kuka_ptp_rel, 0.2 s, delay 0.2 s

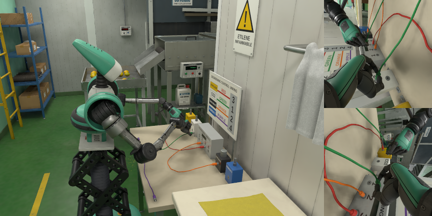R joints 41 14 -48 89 32 -48 -54, 584 58 100, 72 -3 -70, 4 100 0, 3, tips 18 34 107, 19 59 108, 6 45 63, -10 42 56, -22 41 51. L joints 31 52 -32 94 84 -42 -94, 586 243 99, 71 4 -70, -3 100 2, 3, tips 20 -33 107, 18 -58 108, 7 -45 63, -10 -43 56, -22 -41 51. Torso joints 290. Base. Camera 52 -1428 879, 21 91 -35, 97 -22 -1

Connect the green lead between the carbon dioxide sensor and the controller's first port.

R: PTP_REL {A1 0.80, A2 -1.43, A3 -0.46, A4 -2.99, A5 0.25, A6 0.99, A7 -0.79}
R: GRIP(0.0)
L: PTP_REL {A1 0.74, A2 -1.53, A3 -0.26, A4 -2.40, A5 0.60, A6 -0.44, A7 -1.63}
L: GRIP(0.0)
L: SET_thumb({thumb_x -2.0, thumb_y 8.3, thumb_z 7.0})
L: SET_index({index_x -2.2, index_y -6.8, index_z 7.0})
L: SET_middle({middle_x 0.0, middle_y -0.5, middle_z -1.0})
L: SET_ring({ring_x 0.1, ring_y -0.4, ring_z -1.0})
L: SET_little({little_x -0.2, little_y -0.5, little_z -1.0})
